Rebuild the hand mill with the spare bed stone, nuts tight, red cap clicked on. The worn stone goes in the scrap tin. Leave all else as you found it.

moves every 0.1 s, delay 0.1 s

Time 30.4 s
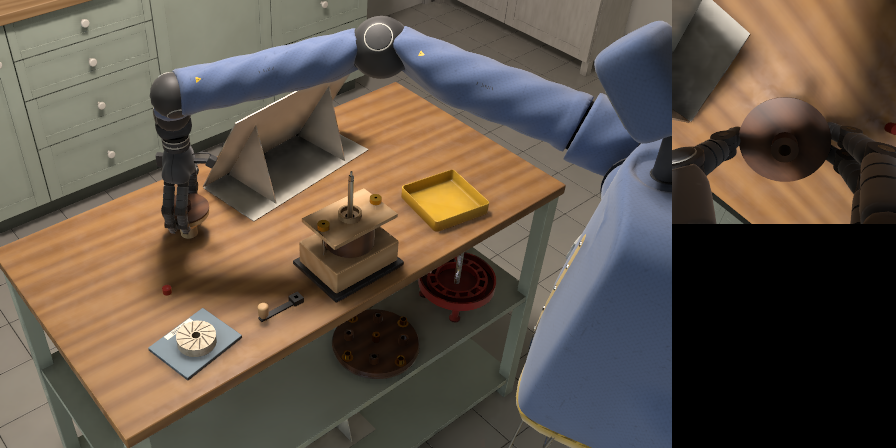C540 R416797616500600500489500401099t500437677i515559678m485559678e525686607

R501501498
hold
Rt500517500i500488500m500487500
Rt500506500i500496500m500496500
R501500499t500499500i500501500m500501500
R501499499t500498500i500502500m500502500
Rt500497500i500503500m500503500
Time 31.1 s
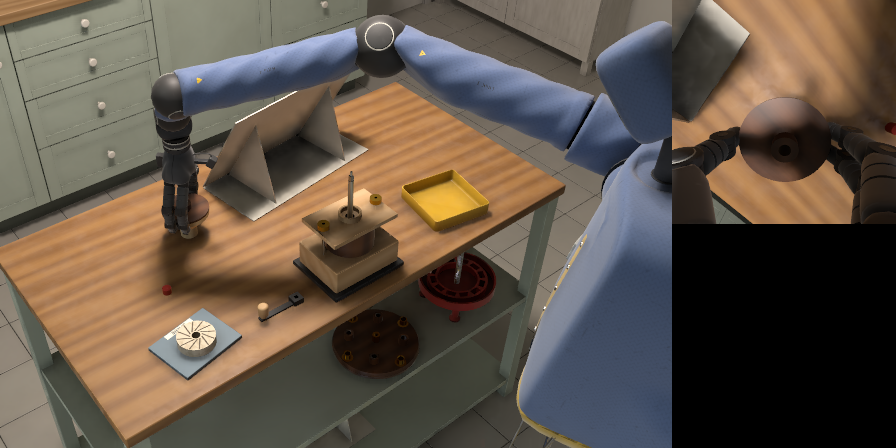C540 R416797616500600501489501401102t500436676i515560678m485561678e525685607

R501498498t500496500i500504500m500504500
R501497498t500493500i500509500m500508500
R501496499t500495500i500507500
R502494499
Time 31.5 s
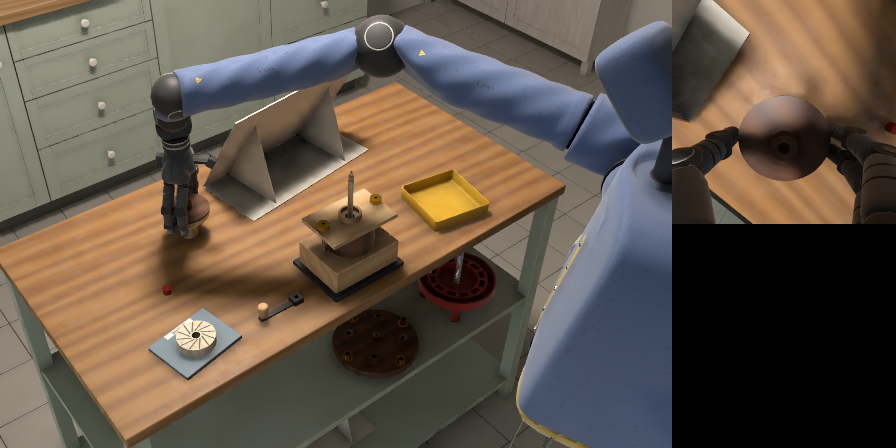C540 R415797616500600501489501401115t500430677i515567678m485567678e525685607

R502483498
R503470497
R510457494500503500500
R520450490500505499500t500508500i500496500m500496500
